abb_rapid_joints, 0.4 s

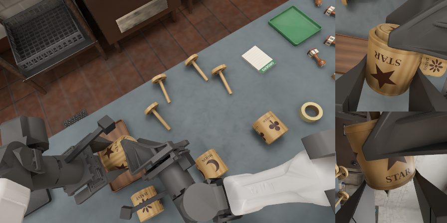R joints 78 26 124 -72 159 56, 302 140 168, 99 16 7, -13 38 92, 58. L joints 2 -12 116 71 67 98, 295 185 145, 5 -39 -92, -100 -8 -2, 64. Camera 131 58 643, 40 -3 -92, -39 -91 -13
T_ROB_R: MoveAbsJ [78.1,26.2,124.4,-72.0,158.7,55.9], vmax, fine, tool0;
T_ROB_R: g_MoveTo 58.5;
T_ROB_L: MoveAbsJ [2.3,-11.7,116.5,71.3,67.5,97.6], vmax, fine, tool0;
T_ROB_L: g_MoveTo 63.8;

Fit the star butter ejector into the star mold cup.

T_ROB_R: MoveAbsJ [77.6,23.0,127.2,-70.2,155.6,56.7], vmax, fine, tool0;
T_ROB_L: MoveAbsJ [2.3,-11.7,116.5,71.3,67.4,97.6], vmax, fine, tool0;
T_ROB_L: g_MoveTo 53.7;
